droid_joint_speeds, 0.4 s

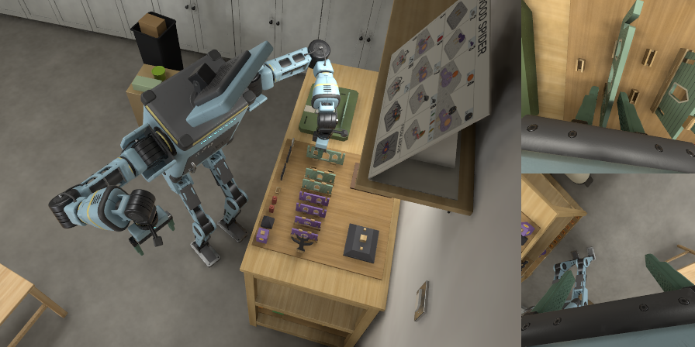R joints 169 77 -113 111 -67 115 -144, 355 -431 387, 0 0 -100, 0 -100 0, 110. L joints 120 82 -115 126 80 -75 74, 356 392 77, 0 0 -100, 49 -87 0, 31. Torso joints 440. Base. Camera 1019 -601 1634, -41 38 -83, 69 72 -1

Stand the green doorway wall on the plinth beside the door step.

[0.00, 0.00, 0.00, 0.00, 0.00, 0.00, 0.00, 0.00, 0.00, 0.00, 0.00, 0.00, 0.00, 0.00, 0.00, 1.00, 0.000, 0.000, 0.000, 0.000]
